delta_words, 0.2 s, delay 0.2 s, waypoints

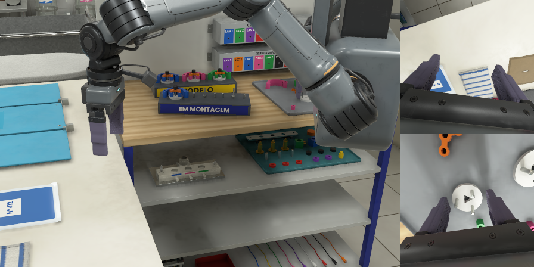R 452 744 2006, 0 100 0, 99 0 16, 66. L -180 464 972, 0 100 0, -17 0 -99, 94. Base. Camera 770, 1 42 91, 100 -2 0

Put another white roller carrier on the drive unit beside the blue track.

R down 8 tipaway 0 B500500500
